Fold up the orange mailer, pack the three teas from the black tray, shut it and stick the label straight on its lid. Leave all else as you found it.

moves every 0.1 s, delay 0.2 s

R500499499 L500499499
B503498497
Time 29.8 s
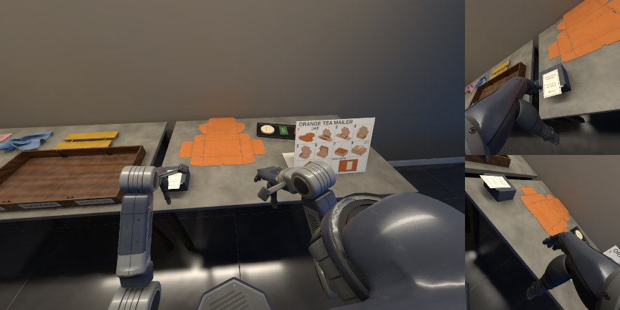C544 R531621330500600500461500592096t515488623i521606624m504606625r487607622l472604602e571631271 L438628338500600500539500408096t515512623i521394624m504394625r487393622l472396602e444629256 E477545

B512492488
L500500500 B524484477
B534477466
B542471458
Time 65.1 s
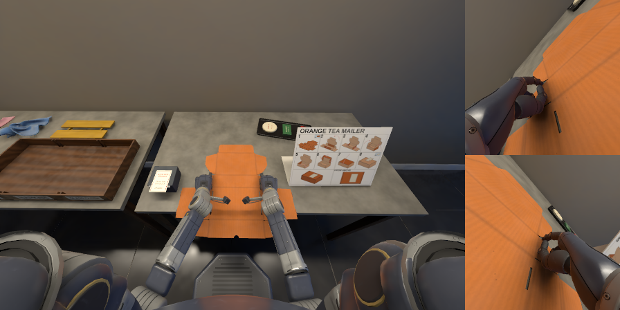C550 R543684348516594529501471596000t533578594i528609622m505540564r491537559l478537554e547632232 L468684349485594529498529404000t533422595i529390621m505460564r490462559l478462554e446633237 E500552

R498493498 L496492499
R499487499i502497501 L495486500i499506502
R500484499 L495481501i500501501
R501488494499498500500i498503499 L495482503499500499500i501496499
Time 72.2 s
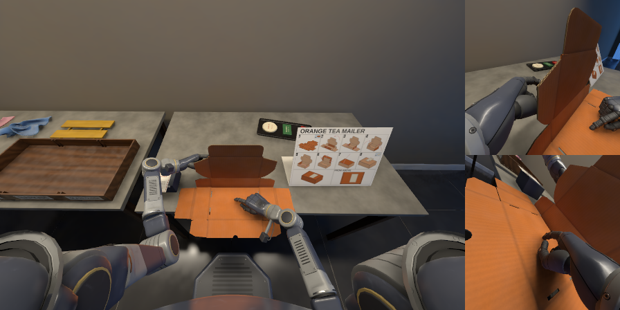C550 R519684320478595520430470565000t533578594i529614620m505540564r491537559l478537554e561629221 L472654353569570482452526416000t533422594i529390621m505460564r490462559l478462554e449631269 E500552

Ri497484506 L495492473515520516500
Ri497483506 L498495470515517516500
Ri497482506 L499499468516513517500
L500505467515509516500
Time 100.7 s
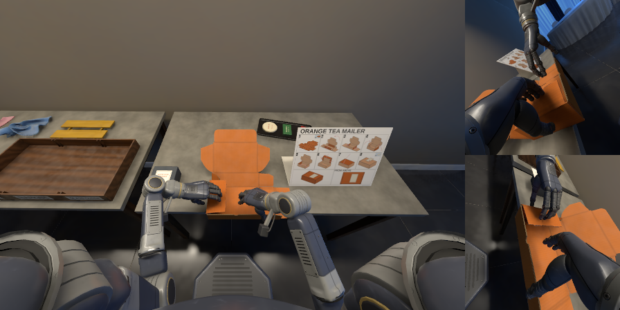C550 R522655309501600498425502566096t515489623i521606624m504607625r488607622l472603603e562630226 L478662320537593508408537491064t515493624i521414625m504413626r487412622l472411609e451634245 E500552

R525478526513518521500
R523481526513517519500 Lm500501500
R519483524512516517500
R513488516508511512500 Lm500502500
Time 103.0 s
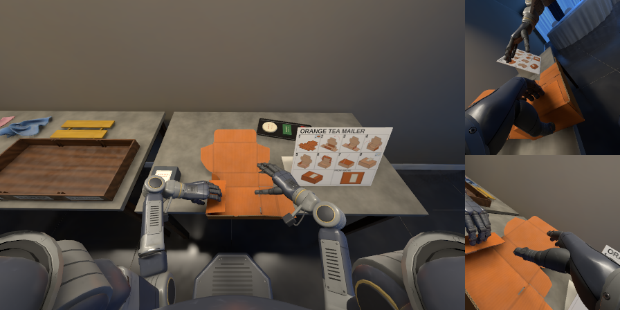C550 R536639327464586535467453582067t579553604i525634607m504636616r485627613l468610599e557626215 L478662320537593508408537491064t515493624i521414625m504414625r487412622l472411609e451634245 E500552

Rt488510496i501503496m500502498r499504495
Rt495496507i502495504m500479514r500492506l499499500
Rt491489514i503487511m501421516r503442521l502475513
Rt483483515i503477515m501394478r507401494l511433506
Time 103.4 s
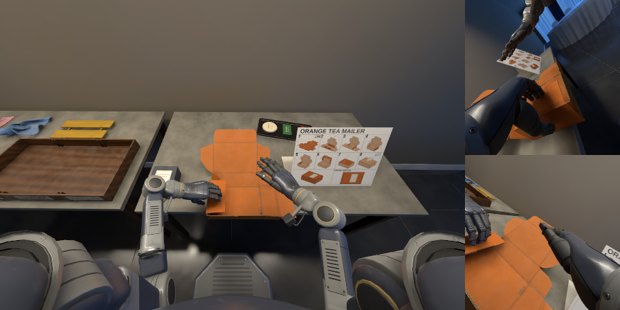C550 R536639327464586535467453582028t561601576i526639603m504650605r482642601l461619590e557626215 L478662320537593508408537491064t515493624i521414625m504414626r487412622l472411609e451634245 E500552

Rt475483512m501418442r507410453l516422472 Lm501502499
Rt478490505i501489505r505452439l512447451
Ri500496501l507482459
Ri500498500l503500483
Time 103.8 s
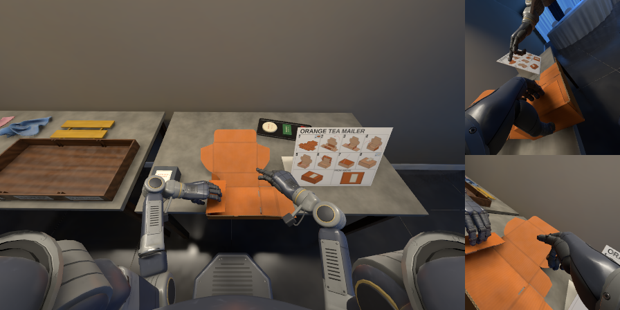C550 R536639327464586535467453582000t545585596i529613621m505540579r490539583l473542585e557626215 L478662320537593508408537491064t515493624i521414625m504414625r487412622l472411609e451634245 E500552

Ri500500499r500501496l501501495
R510503509500503503500t500500497i501502498 Lm500502500
R526510524500508508500t500499500i501503498
R533514536498512512500t500499500i501503498
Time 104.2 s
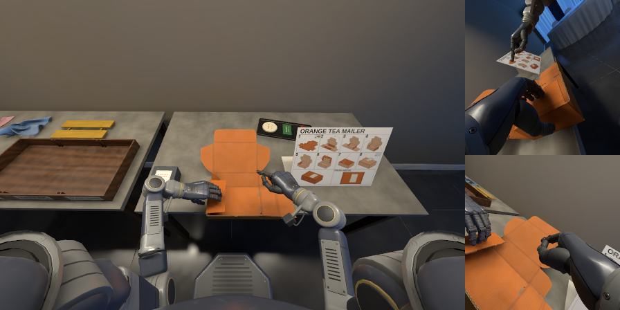C550 R536639327463586535468453582000t533580595i528606624m505540564r490538559l478537555e557626215 L478662320537593508408537491064t515493624i521414625m504414625r487412622l472411609e451634245 E500552

R529514541496514513500i500503498 Lm500502501
R516511544491513513500t500499499i500504497
R501507546485511512500i500504497 Lm499502501
R490503549478508511500i501504497
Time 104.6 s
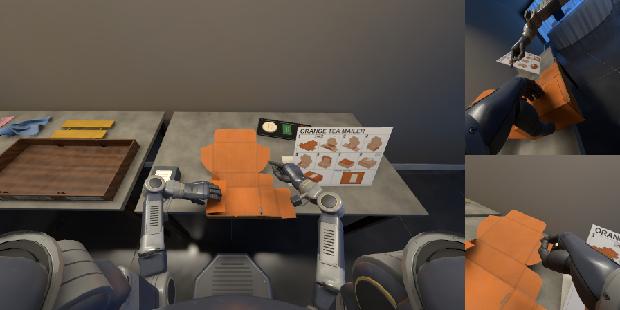C550 R548645343455581538491454588000t533579595i528606624m505540564r490538558l478538555e554631227 L478662320537593508408537491064t515493624i521414625m505414625r487412622l472411609e451634244 E500552

R487500552472506511500i501504497
R488498552470505510500i501504497
R488496549470504510500i500504497
R487495540475502508500i500504497 Lm500501500
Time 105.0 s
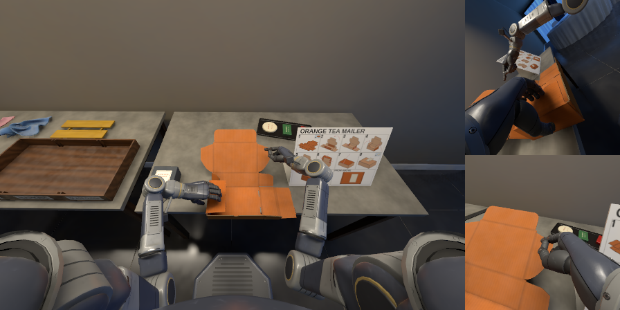C550 R544646365443581514507488599000t533578594i528606624m505540564r490538558l478538555e551633257 L478662320537593508408537491064t515493624i521414625m504414626r487412622l472411609e451634244 E500552

R488495529482501506500i500504497
R487496516489500505500i501504497 Lm500501499
R484498505i501504497
R483500500500499502500i501504497
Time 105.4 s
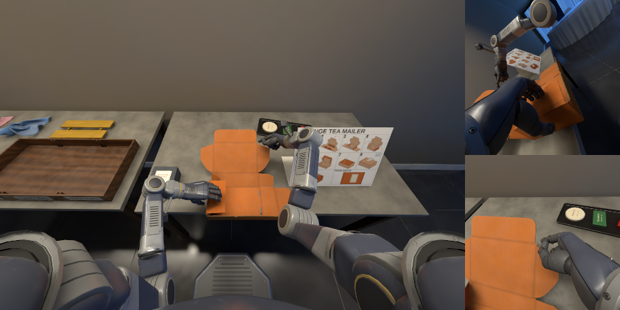C550 R539645378435575490509521597000t533578594i528606624m505540564r490538558l478538555e550623286 L478662319537593507408537491064t515493624i521414625m504414626r487412622l472411609e451634243 E500552

R485500499 Lm500501500
R491496495502498502500i500504497
R496490488505496502500i501504497
R501481477509494502500i501504497 L500500499
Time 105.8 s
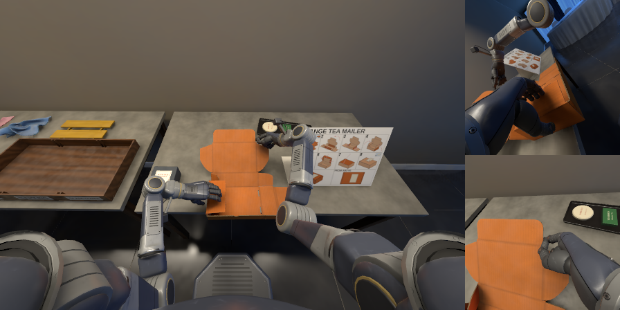C550 R532645380432572486506524597000t533578594i528607624m505540564r490538558l478538555e549622288 L478662319537593508408537491064t515493624i521414625m504414625r487412622l472411609e451634244 E500552

R503474466512492503500i501504496 Lm500500501
R504472459514491504500
R505474456516491504500i501503496
R506479450518490503500i501502497
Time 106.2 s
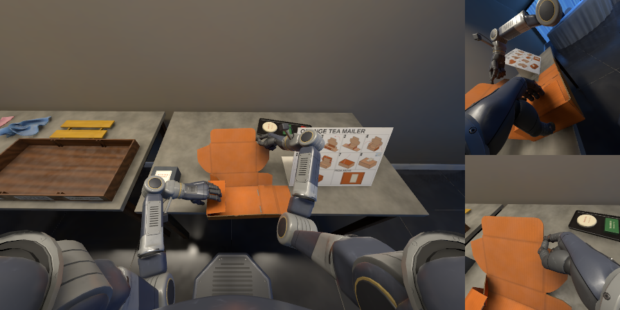C550 R532636369430571490496510599000t533578594i528609623m505540564r490538558l478538555e549626281 L478662319537593508408537491064t515493624i521414625m504414625r487412622l472411609e451634244 E500552

R506486441520489501500i501503498
R505491440520489500500i501504498
R505494447517491500500i500499501
R509496467510494501500i500497502
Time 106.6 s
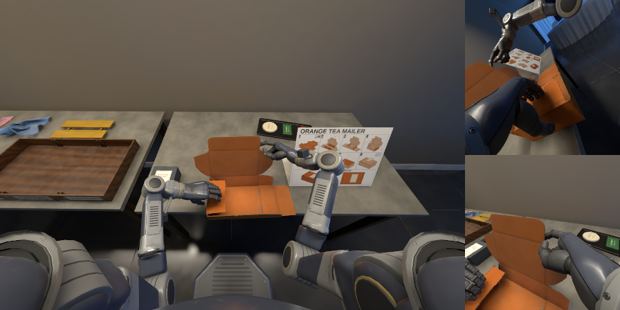C550 R534628347430571500482482597000t533578594i529613618m505540564r490538558l478538555e550633262 L478662319537593508408537491064t515493624i521414625m504414625r487412622l472411609e451634244 E500552

R517499493i500496502 Lm501499500
R524500509498500501500i500497502
R529500513497501500500
R528503501501500499500
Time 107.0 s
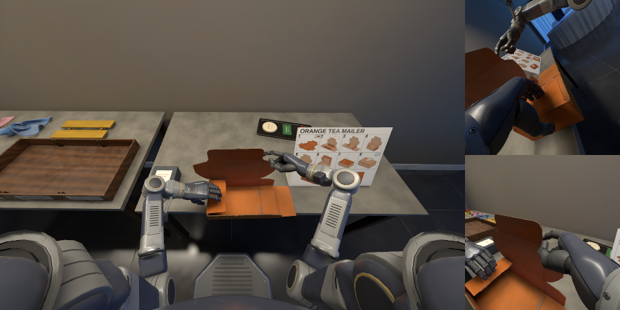C550 R540627337429571504476470592000t533578594i529611620m505540564r490538558l478538555e551634250 L478662320537593508408537491064t515493624i521414625m504413625r487412622l472411609e451634245 E500552

R523508484507499497500 Lm499500500
R519514467514498494500
R518520454521496491500
R516524451524495489500
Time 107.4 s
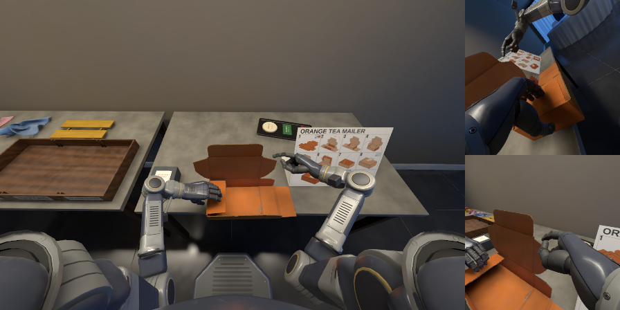C550 R551629334431572508474466590000t533578594i529610621m505540564r490538558l478538555e552634255 L478662319537593507408537491064t515493624i521414625m505413625r487412622l472411609e451634244 E500552

R513526455523494488500
R504528462516491486500e496492460
R491530470508489483500e500491464 Lm500501500
R477531478503488481500e502490465
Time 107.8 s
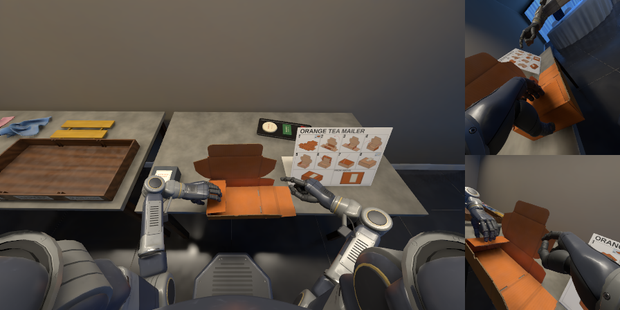C550 R558640316443577528460444573000t533578594i529610621m505540564r490538558l478538555e548633234 L478662320537593508408537491064t515493624i521414625m504413625r487412622l472411609e451634244 E500552

R465530485499488480500 Lm500501501
R455526498498488482500
R448519513498488485500
R445515523499489488500 Lm500501500
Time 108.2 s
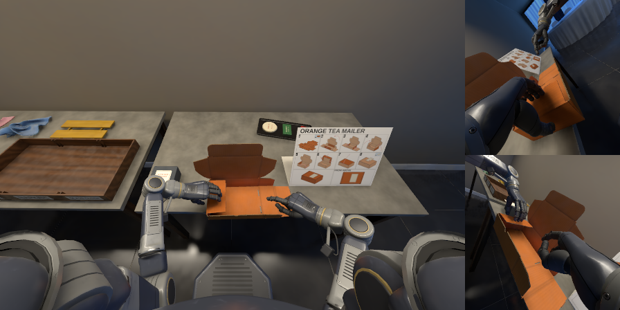C550 R549652308460589523437455563000t533578594i529609621m505540564r490538558l478538555e549628218 L478662320537593508408537491064t515493624i521414625m504413625r487412622l472411609e451634245 E500552

R446515528499491490500
R453521525498494492500
R462528519498496494500
R472534512498498496500
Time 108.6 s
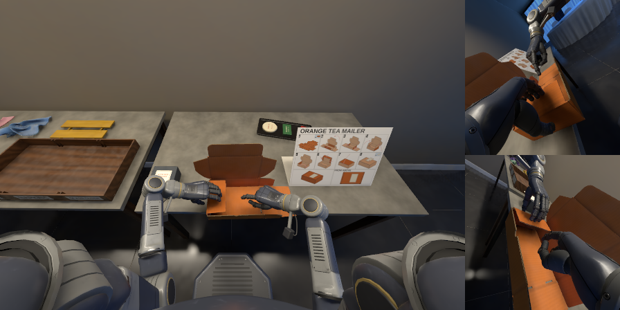C550 R524662317476596514418472551000t533578594i529609621m505540564r490538558l478538555e556630222 L478662320537593508408537491064t515493624i521414625m504413626r487412622l472411609e451634244 E500552

R481537508498499497500
R489535505
R494529502
R498523500500500500500
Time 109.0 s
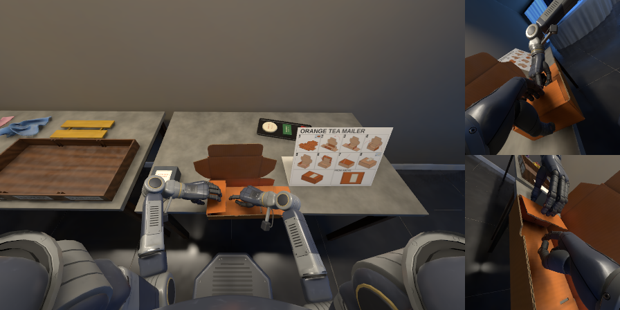C550 R513677322482598510415479548000t533578594i529609621m505540564r490538558l478538555e557632231 L478662320537593508408537491064t515493624i521414625m504413626r487412622l472411609e451634244 E500552

R500519499 Lm500502499
R500519498i499498501
Ri498494503
R498514499i498492505
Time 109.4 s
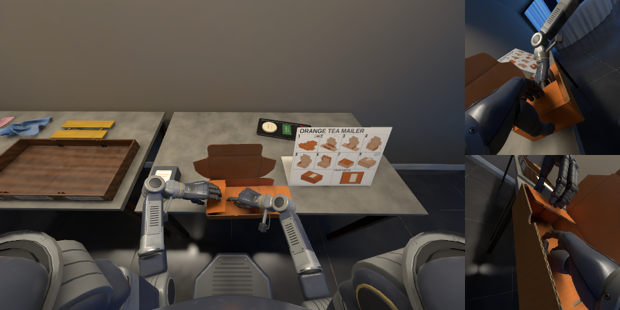C550 R512684324479597512416475548000t533578594i530615618m505540564r490538558l478538555e556633233 L477662320536593508408537491064t515493624i521414625m504414625r487412622l472411609e451634245 E500552

Ri498490505 Lm500500501
Lt500499500i500501500m500501501l500501500
Ri497488506 L500505501499503500500t500495500i500506500m500505500r500505500l500506500
Ri497487506 L501511502497508500500m500505500
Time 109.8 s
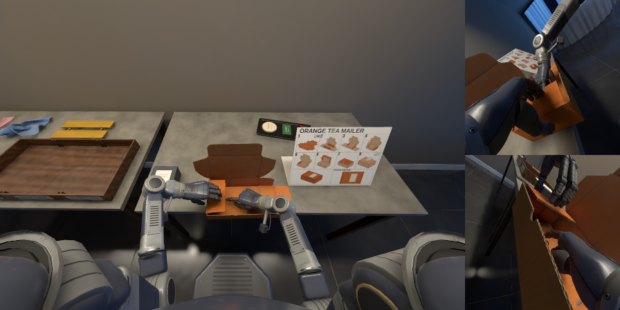C550 R512685324476596513416473548000t533578594i530618618m505540564r490538558l478538555e556632233 L478662320536593508408537491064t515493624i521414625m504414625r487412622l472411609e451634245 E500552

R499513498i497486506 L502513502496508504500t500495500i500505500m500505500l500505500
L501511502497504510500t500496500i500505500m500505500r500505500l500505500
R499514498497500493500i497485506 L500509501499501514500t500496500i500499500m500499500r500505500l500506500
Ri497484506 L499509501500500514500t500496500r500505500l500505500
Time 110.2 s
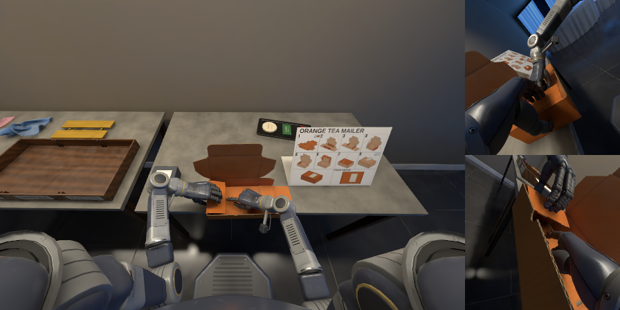C550 R512685324476596513416473548000t533578594i530617618m505540564r490538558l478538555e556632233 L478666320533594501406533498054t515488624i521419625m504418625r487417622l472418609e454634251 E500552

Ri497483506 L498509501499500511500t500496500i500498500r500505500l500505500
Ri498482507 L498509501499499508500t500496500r500502500l500506500
Ri498483507 L498509501500500506500t500496500r500500499
Ri498482507 L497509501500500504500t500496500l500505500
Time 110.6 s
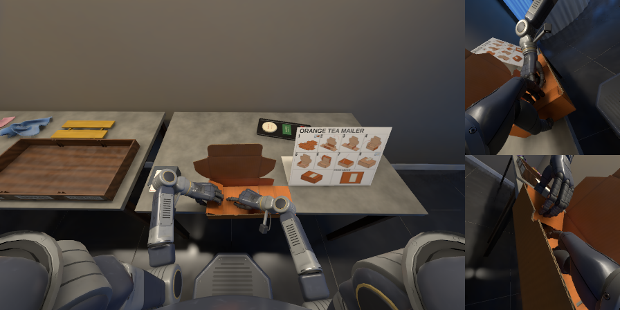C550 R512685324476596514417472547000t533578594i529617618m505540564r490538558l478538555e556632233 L478669320516599500401516498050t515483624i521418625m504417625r487423622l472425609e454634251 E500552

Ri497481507 L496509501t500496500l500505500
Ri497480507 L496508501499500501500t500496500r500500501l500505500
Ri497479507 L496507501t500496500l501500500
Ri497477507 L497507501500499502500t500496500
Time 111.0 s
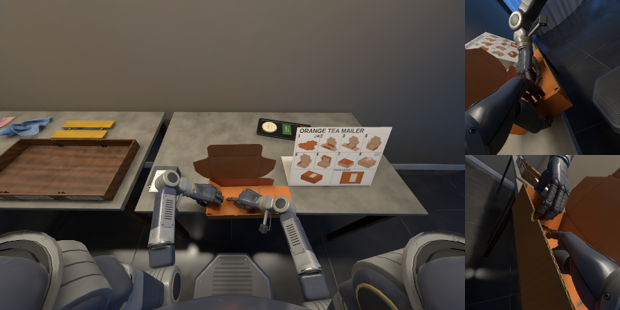C550 R512685324476596514417472547000t533578594i530617619m505540564r490538558l478538555e556632233 L477672320511599500401511498046t515478624i521418625m504417625r487422621l472430609e454634250 E500552

Ri497476507 L497507501500499503500t500496500
Ri496475507 L497505501t500496500
Ri496475507 L497503501499500502500t500496500l499500500
Ri496474507 L497502501499500503500t500496500
